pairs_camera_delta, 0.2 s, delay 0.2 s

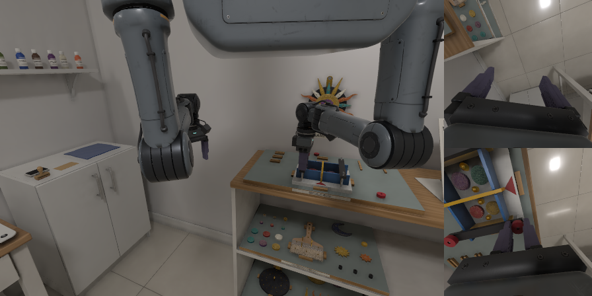R 316 68 841, 3 94 33, -48 31 -82, 24. L -109 43 819, 4 94 33, -82 22 -52, 94. Base. Camera 456, -4 -94 -33

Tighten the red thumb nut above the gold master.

R: position x=+0 y=+0 z=+0 rotation rx=+1.4 ry=+47.3 rz=+16.9 grip=-24 | L: position x=+0 y=+0 z=+0 | base forward=+0 left=+0 turn_left=+0.0
